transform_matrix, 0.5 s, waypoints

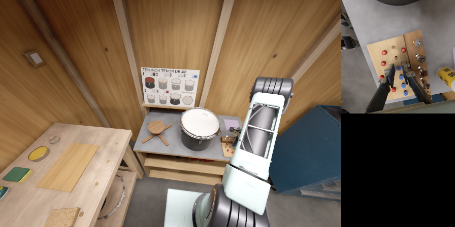R 468 -285 37, -1 0 -100, 100 0 -1, 22. Base. Camera 1 144 808, 70 7 -71, 11 -99 0
matrix: -0.003 1.000 -0.006 0.468 1.000 0.003 -0.002 -0.285 -0.002 -0.006 -1.000 0.037; gripper: 0.022
base: 0.000 0.000 0.000

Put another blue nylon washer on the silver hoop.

matrix: 0.002 1.000 -0.001 0.468 1.000 -0.002 -0.001 -0.285 -0.001 -0.001 -1.000 0.038; gripper: 0.009
